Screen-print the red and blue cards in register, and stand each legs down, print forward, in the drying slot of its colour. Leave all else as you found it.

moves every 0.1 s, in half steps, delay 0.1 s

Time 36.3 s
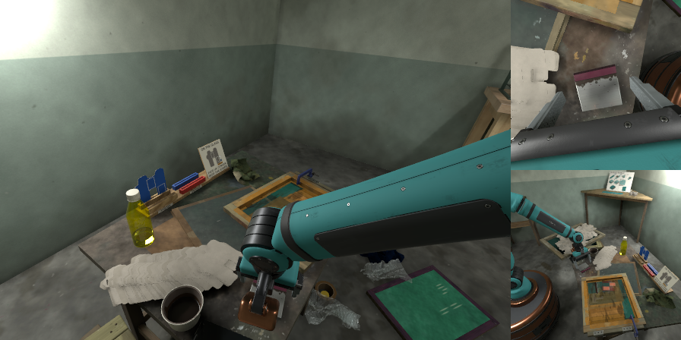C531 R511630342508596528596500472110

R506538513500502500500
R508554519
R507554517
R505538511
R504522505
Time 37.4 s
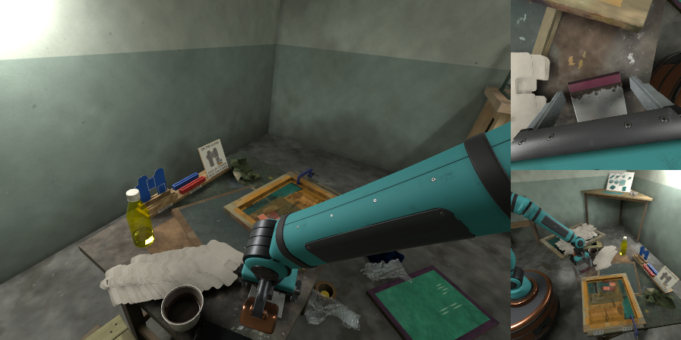C531 R512640345509596528596500471109

R502498499500500500460
R500498500500500500460
R500494500500500500490
R500472500500500500490
R502446501499502502490
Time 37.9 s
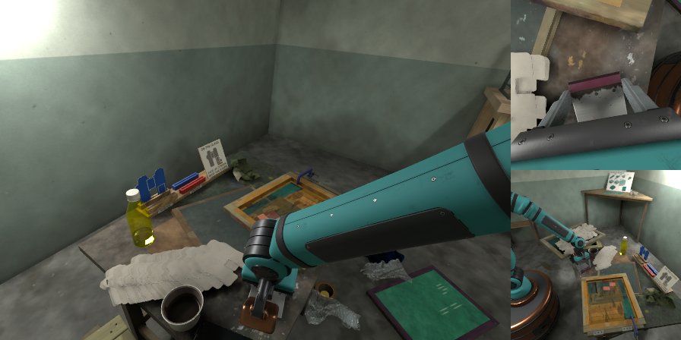C531 R512639345509596528596500471084

R510418512499516509500
R516408524497534518500
R527426544494560527500
R534454558490578538500
R541478569489592543500
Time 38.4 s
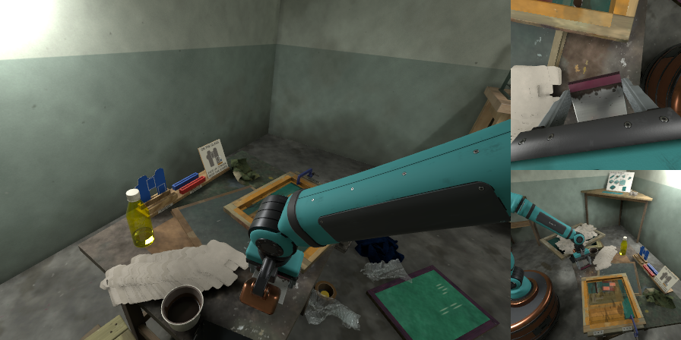C531 R515626350504597524586509449084

R542490575490598546500
R545494577490600546500
R543494579491602547500
R544494579490602547500
R543494580491602547500
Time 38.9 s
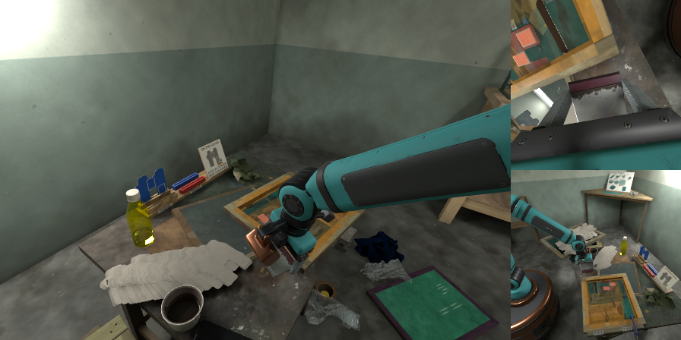C531 R522625363490598519540521411084

R545494582489600547500
R545494582491600547500
R546494583489600547500
R545496582490602547500
R546504582490600545500
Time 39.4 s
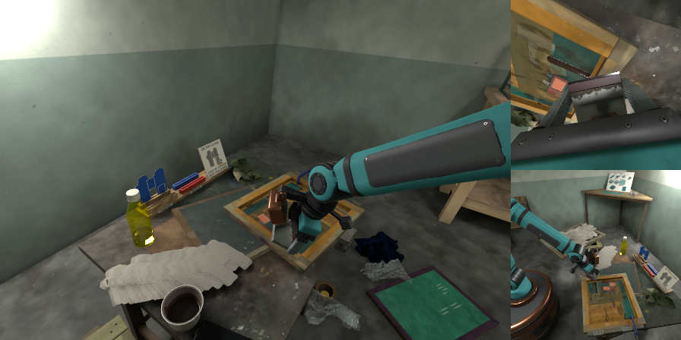C531 R530624380473593524464514408084

R540516577492592541500
R528532560494568531500
R514544537
R506538519
R500524506501506501500
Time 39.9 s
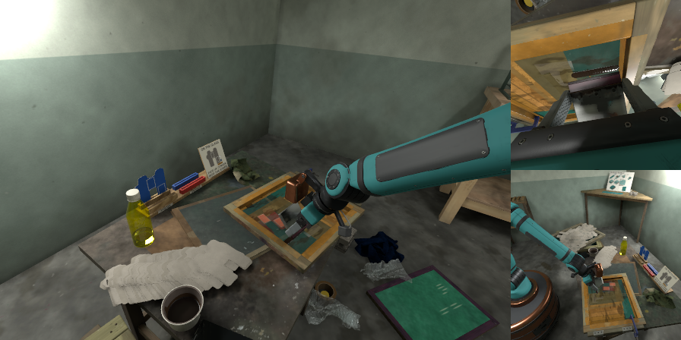C531 R536630390468589533428500430084

R500508500
hold
hold
hold
hold
hold
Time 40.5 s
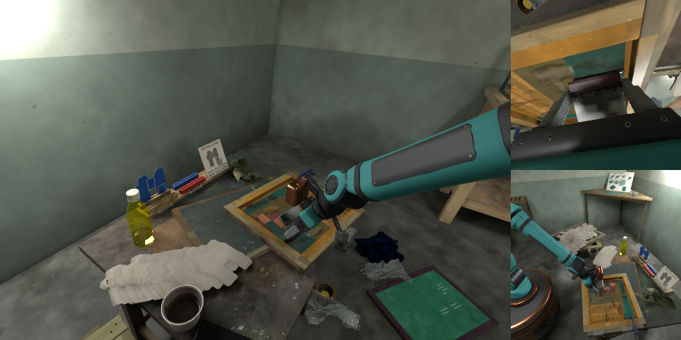C531 R536631391468589534428500431084

hold
R498498496
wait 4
R500504500
R499512499
R499518499
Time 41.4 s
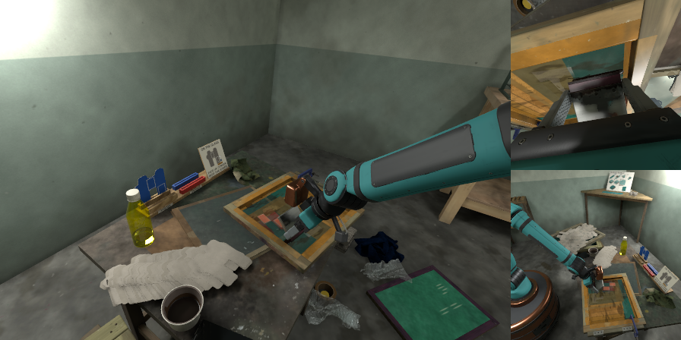C531 R535632390468589534428500431084

R498520496
R500514497
R499506499
R489506509
R476506522500500500500
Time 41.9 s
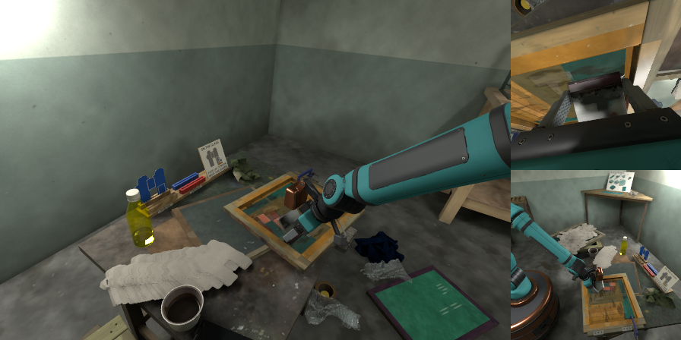C531 R535634390468589534428500431084

R466506536
R459504543
R456504546
R454504545
R454502545
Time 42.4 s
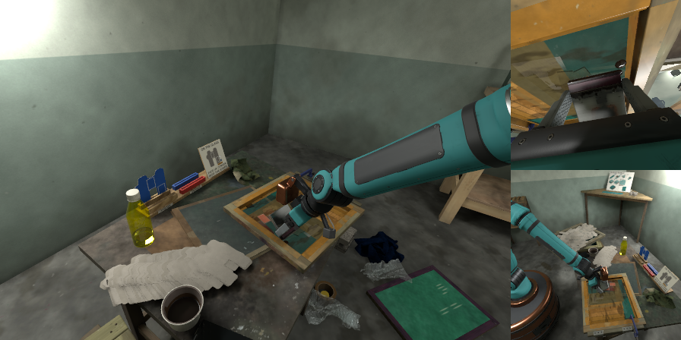C531 R527635398468589533427500431085

R454502545
R453502546
R453502546
R455502548
R456502546
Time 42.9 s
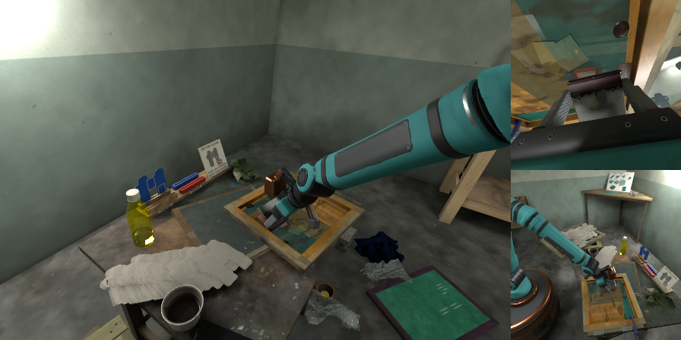C531 R519635407468589534428500431084

R456502546
R454502545
R454502545
R454502545
R456502544
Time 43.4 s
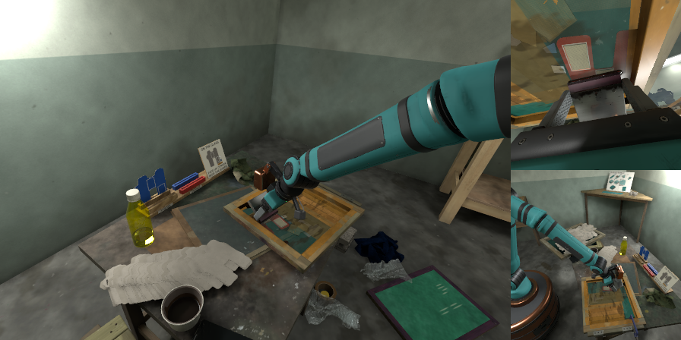C531 R511635415468589534427500431084

R460502539
R471502528
hold
hold
R497502503
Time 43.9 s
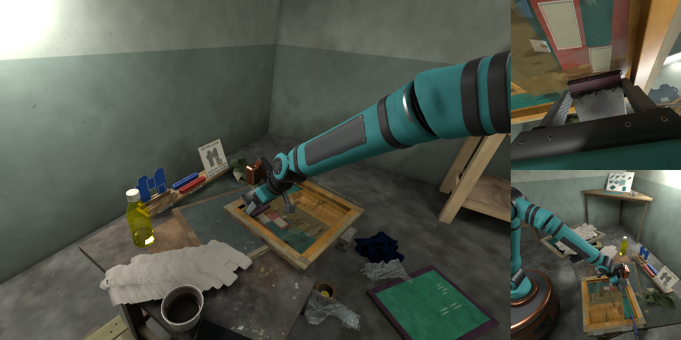C531 R507635420468589534427500431084

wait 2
R500476500
R500450494501496499500
R502430466504476490500
R504428429508450477500
R505448395508426466500
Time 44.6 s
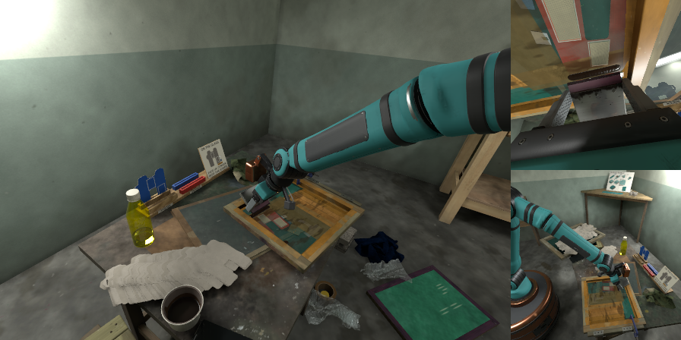C531 R507628417468589532434504425084

R506470374511410458500
R506486365510402453500
R509496360510398451500
R509498359511396451500
R512500359509396451500
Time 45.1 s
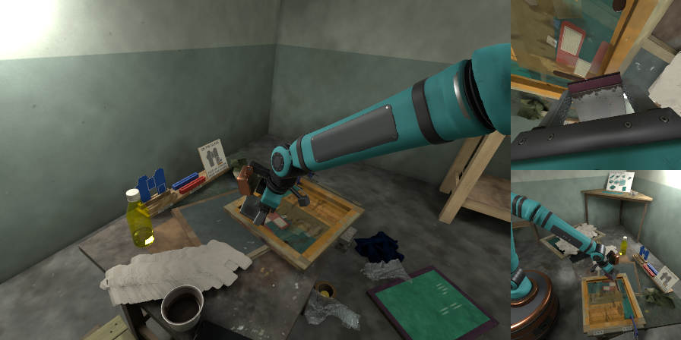C531 R508625395477594524484520403084

R512500360510396451500
R511498360511396451500
R511498361510396451500
R511496363510396450500
R511498364511396451500
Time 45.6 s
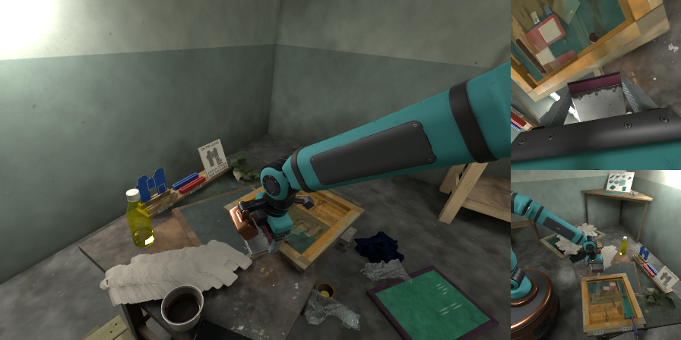C531 R510625368495598521560520422084

R511502367509400452500
R510524384509410458500
R507550405507428465500
R506570437505452476500
R502576464
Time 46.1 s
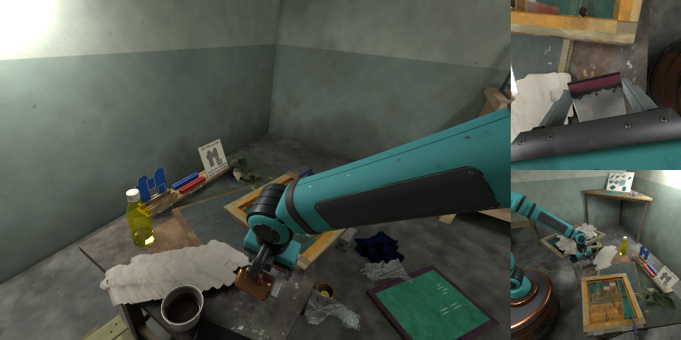C531 R512630347507596528594503466084

R501564485501488496500
R502550493
R501530497
hold
hold
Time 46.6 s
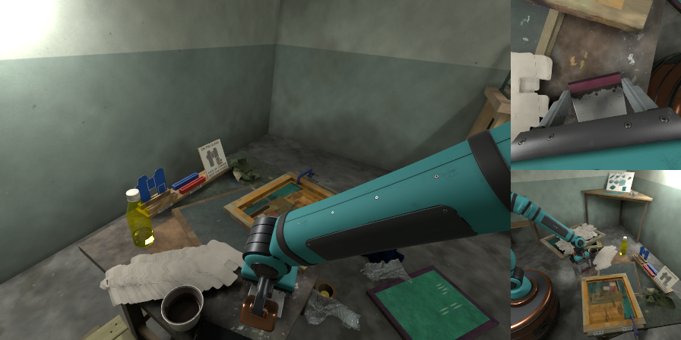C531 R512640345508596528596500471085

hold
hold
R502502499500500500515
hold
hold
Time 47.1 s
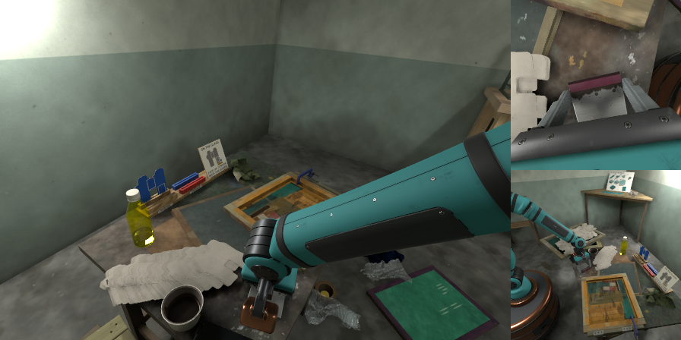C531 R511640345508596528596500471099

hold
R501488496
R499464490
R516444499499508502462
R549434525497524503500
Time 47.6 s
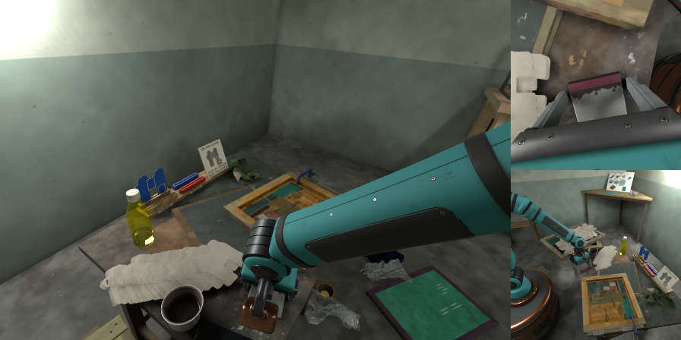C531 R512638345508596528596500471099

R585442558494540506500
R611458585489550506500
R623470600488556507500
R629478605487558506500
R624492598490554506500
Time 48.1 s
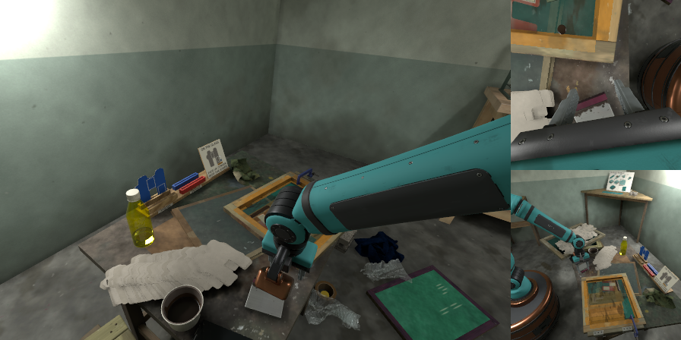C531 R530629358511598519583501445061

R608514587492546506500
R583536565494534502500
R553554542
R529550522
R513536510500504500500
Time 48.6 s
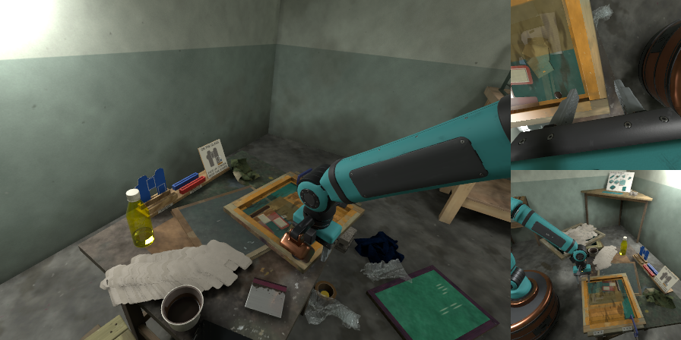C531 R544633370512599512570500428061

hold
hold
hold
hold
hold
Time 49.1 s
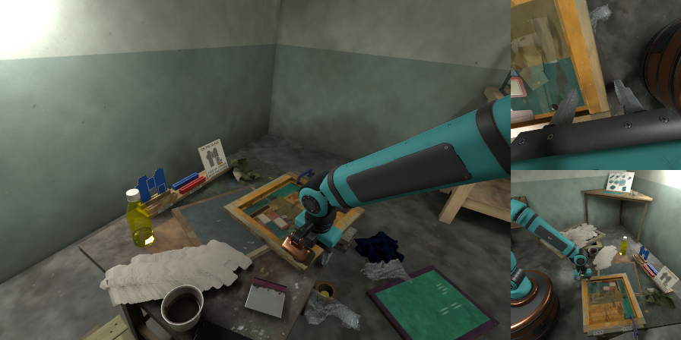C531 R545637371512599512569500427061

R500498497500500500460
hold
hold
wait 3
R503484497497500503500
R504462498492500509500
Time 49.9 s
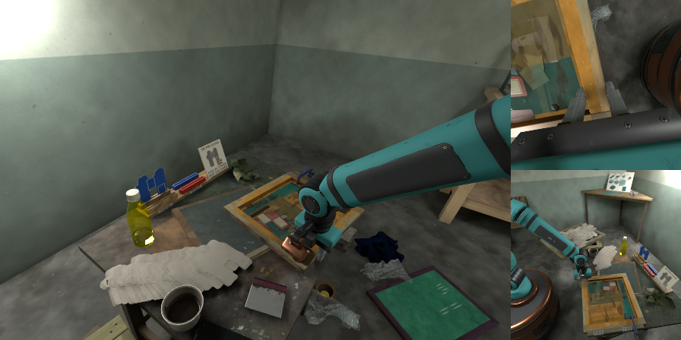C531 R545637371512599512569500428034

R507432501483500517500
R513402507475500526500
R519380512470500532500
R526368519465500536500
R533366526465500536500
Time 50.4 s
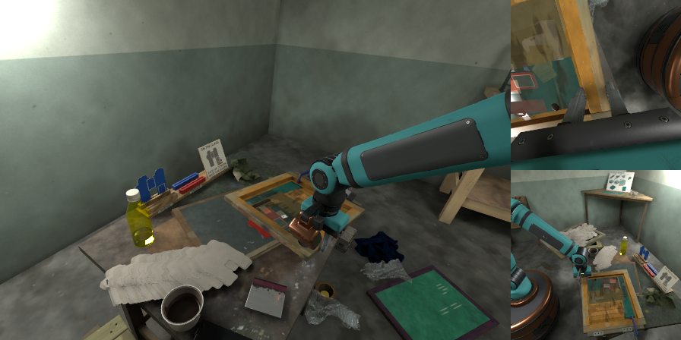C531 R547620373496600496569500428034

R540368533464500538500
R546372539464500538500
R553376545464500538500
R561382550464500538500
R566388555464500538500
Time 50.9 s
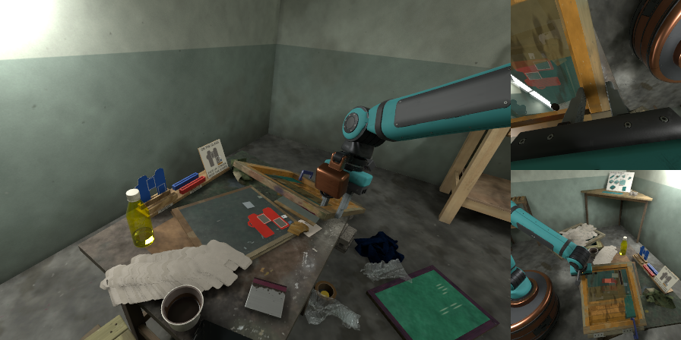C531 R553599379473593475569500428034

R571394559464500538500
R575402563465500536500
R572416561468500533500
R563434552474500527500
R548456537482500519500
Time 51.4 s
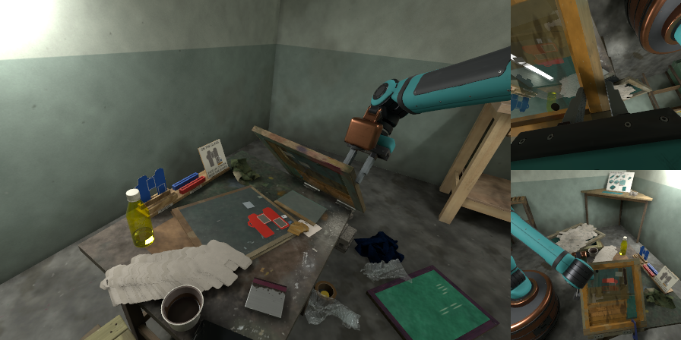C531 R565580390453576455569500428034

R530474521
hold
hold
hold
hold
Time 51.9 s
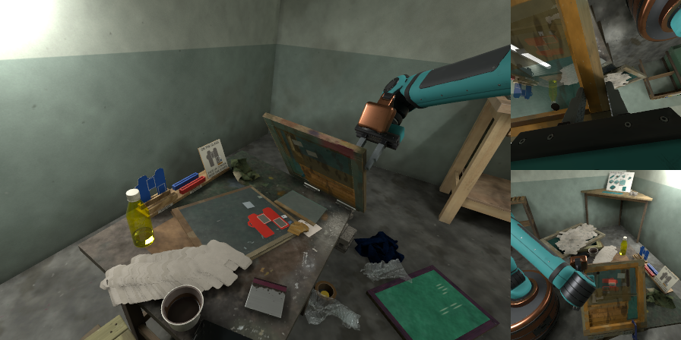C531 R570576395448569450569500427034

R504500496501500499528
hold
hold
hold
R500494500
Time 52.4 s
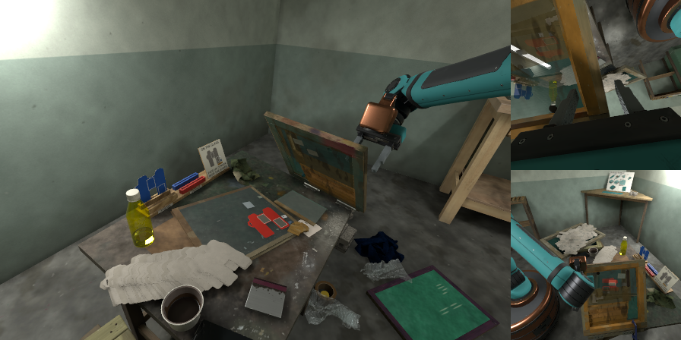C531 R570576394448570451569500427062

R513478510
R523456522
R515420519498508496500
R493388510498520490500
R459370491498534482500
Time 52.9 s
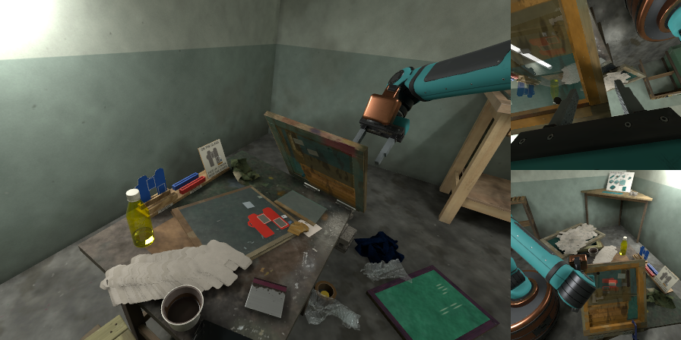C531 R572565398447571453565498424062

R429368477498548472460
R405402468496566463460
R391442466496582455460
R387486466495594450466
R388514470496600447500
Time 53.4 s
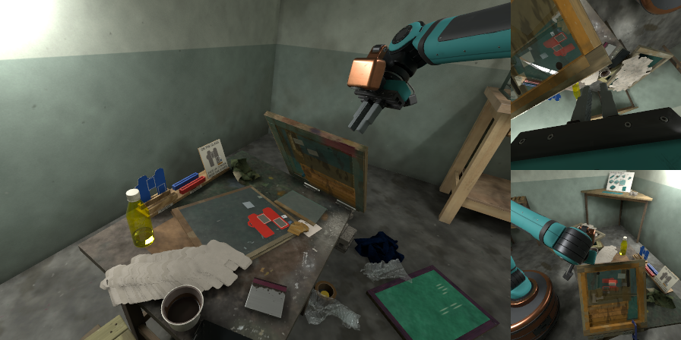C531 R556551393450582471530485406000

R391532472497602444500
R393540472497604445500
R395546473497604444500
R394554475499602446500
R393576482498596447500
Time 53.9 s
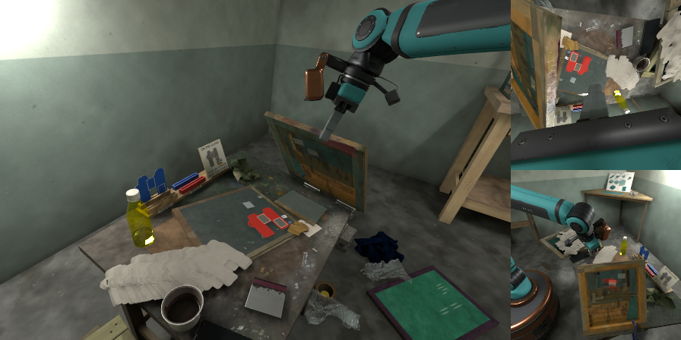C531 R537559388473596494460483410000

R395598494499588452500
R406620511500568462500
R421636526500548474500
R437648539502530484500
R447654546500518492500
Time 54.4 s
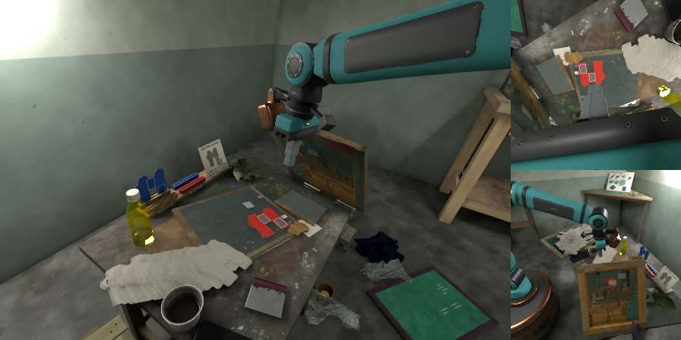C531 R519583392496600500423497437000

R452658551501510496500
R456658552500506497500
R456658552501504498500
R457658553501504498500
R457656553501506498500
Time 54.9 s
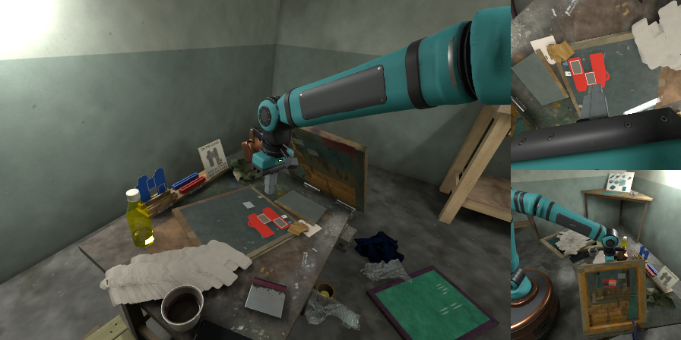C531 R511610400498600500420499440000

R459650551
R463628543501504498500
R471598533
R482560521501502498500
R490530510
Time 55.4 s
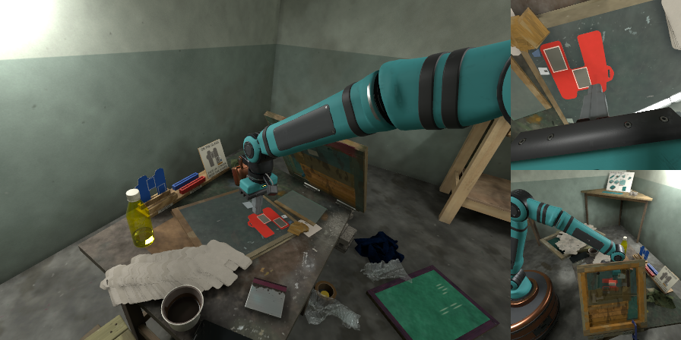C531 R504633408500600500419500442000

hold
hold
hold
hold
R500510497
R500520497
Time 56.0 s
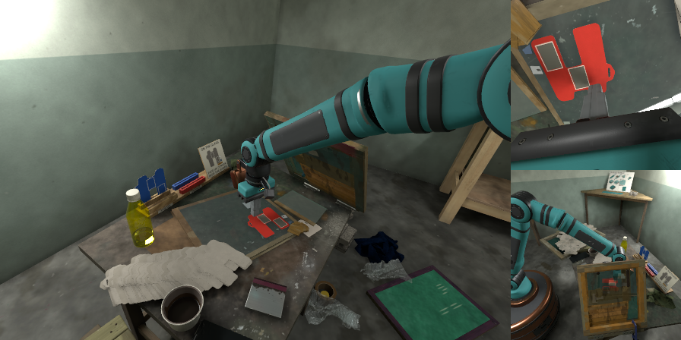C531 R504635409500600500418500442000

R500528497
R498526496
R485516487500504500500
R470508476500508500500
R454508465500512500500
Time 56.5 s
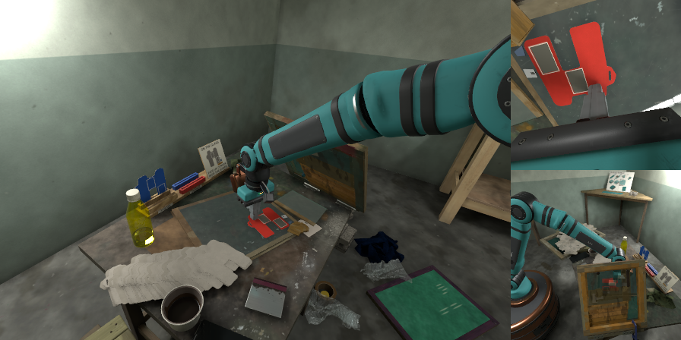C531 R502639407500600500417500444000

R446508458500514500500
R459508451499512502500
R476508442499510502500
R501508437
R521508434
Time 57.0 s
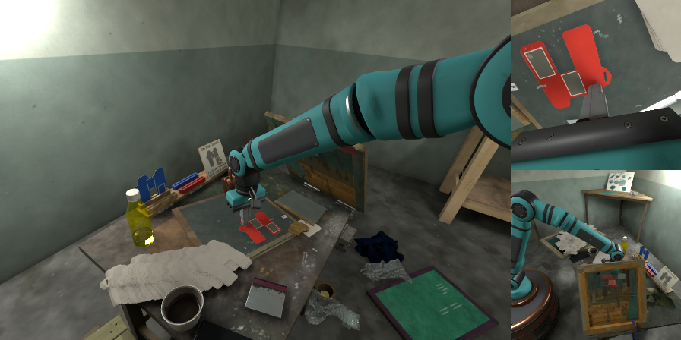C531 R496639400500600500414500449000

R532508433500502500500
R541508434
R545508436
R546508437
R544508440
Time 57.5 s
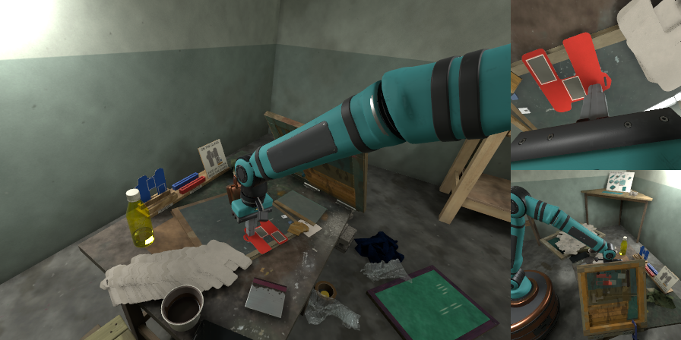C531 R502638389500600501414500450000

R540508447
R529508462
R520508474
hold
hold
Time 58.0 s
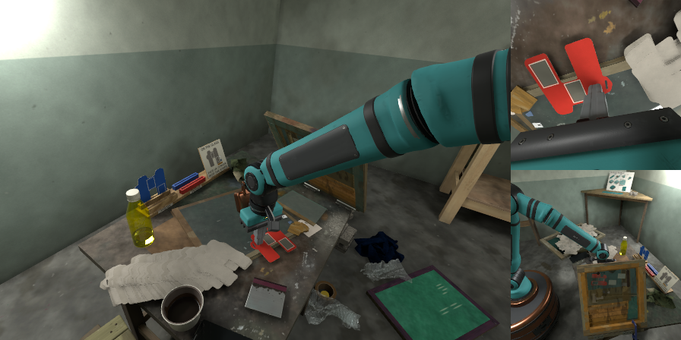C531 R507639382500600501414500450000

hold
hold
R510508487
R518508478
R523508469
R523508469
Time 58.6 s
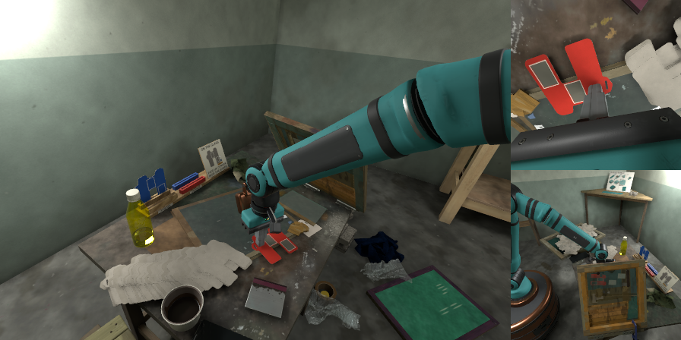C531 R509639380500600501414500450000

hold
R512506484
R507494492
R505480499498500499540
R506474513497498498540
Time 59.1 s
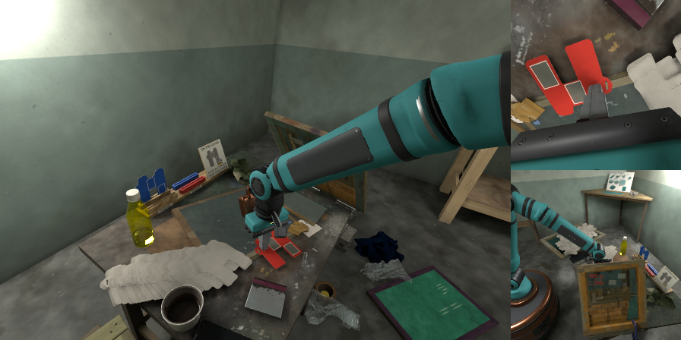C531 R510638377500600500414500450021

R507472532495494497540
R507480548491492495540
R508490558490490494540
R507498558490490494539
R508502552492490495500
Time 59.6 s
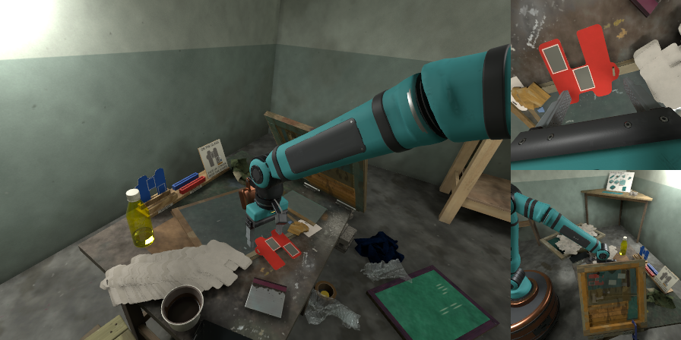C531 R511635385503600495416500446109

R507502538
hold
hold
hold
hold
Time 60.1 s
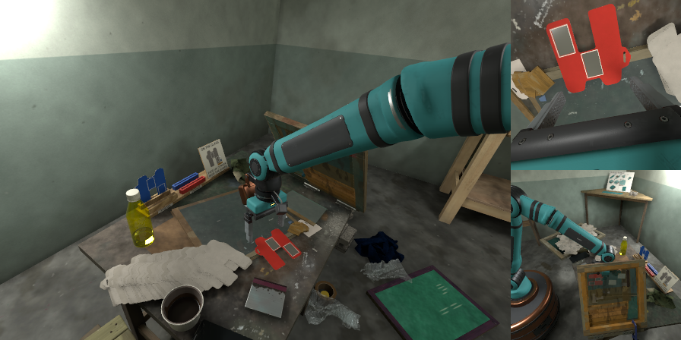C531 R512636390505600493418500443110

R498508499500498500500
R497516498500496500500
R498518496
hold
hold
hold
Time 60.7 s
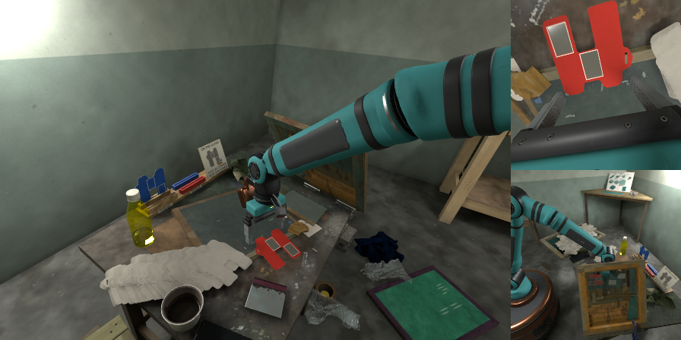C531 R512638390505600493419500442110

R500498500500500500496
hold
R500498500500500500496
hold
R500498497500500500496
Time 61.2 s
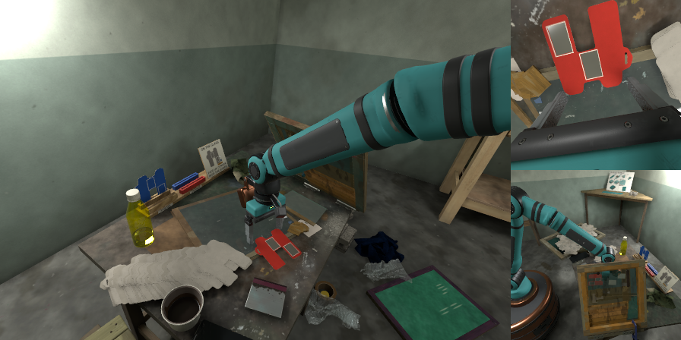C531 R512638390505600493419500442102

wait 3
R497474505507498500500
R487448515517496500500
R464422543538494502500
R440406570560492506500
R416402595575492516500
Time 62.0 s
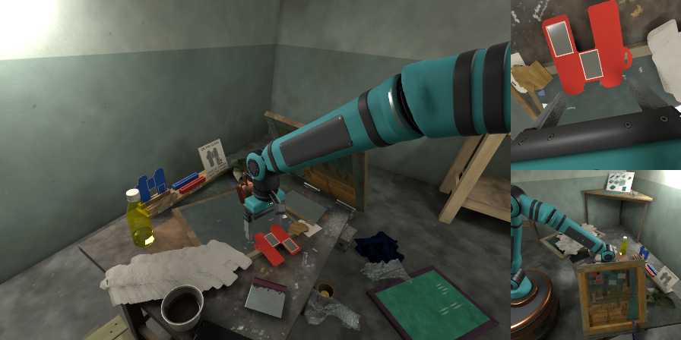C531 R509632393505600503420505441102

R397398608584492525500
R386400612580490537500
R379404614574488547500
R372410612563482556500
R368416609556478562500
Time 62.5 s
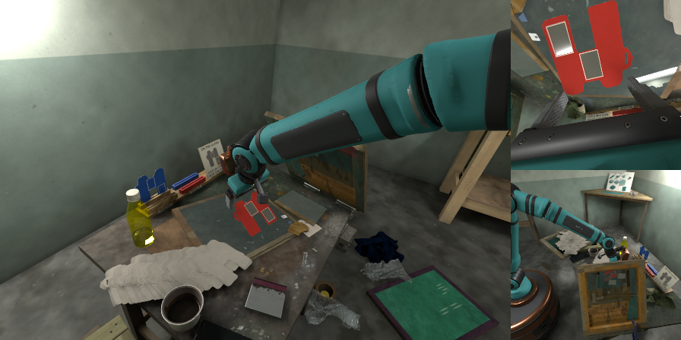C531 R488613415483584552420519443102

R365424610550472565500
R362434607546466566500
R361442608545464567500
R361448609546460568500
R364460607544458568500
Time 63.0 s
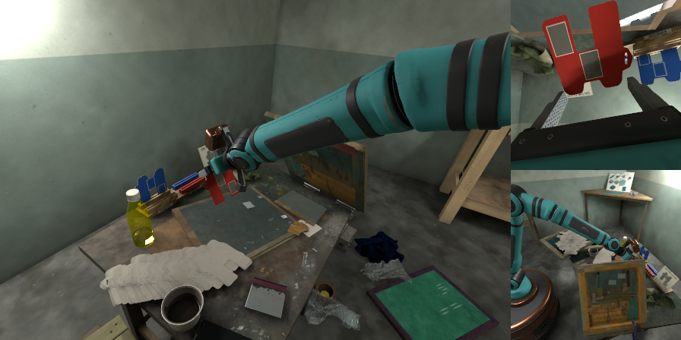C531 R465602433447555564426507433102

R375474600541458564500
R405502572530466549500
R442526543519476534500
R474528518
R490520507
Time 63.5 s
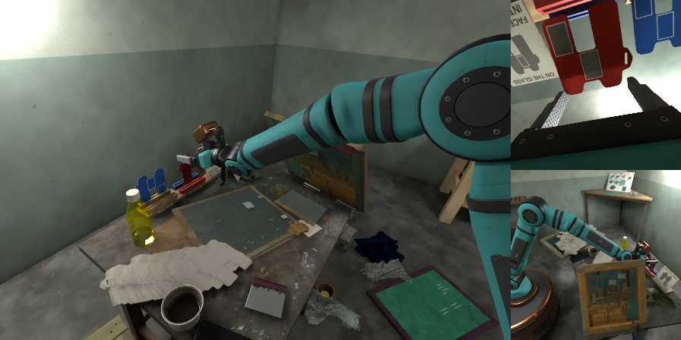C531 R445601449420520557442500419102

hold
hold
hold
hold
R500506497
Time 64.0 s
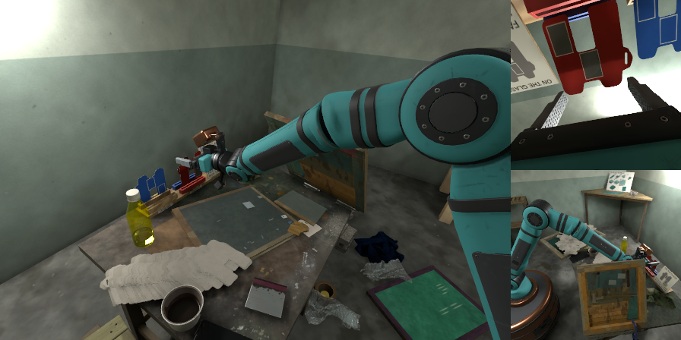C531 R445603449420518557442500418102

R500514497
R500522497
R502526499501500502500
R502526499
R502524499
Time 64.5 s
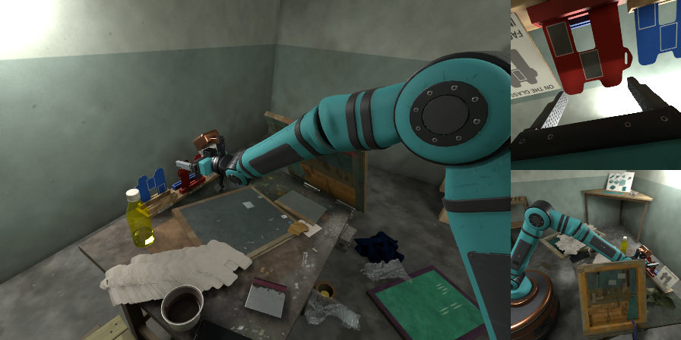C531 R445607449419518557442500418102

hold
R500506497
hold
hold
hold
R500498497500500500510
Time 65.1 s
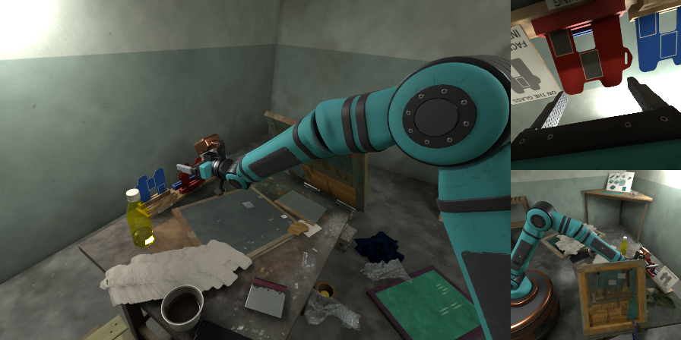C531 R445609449419517557442500418102

hold
hold
hold
R511492492
R529486479
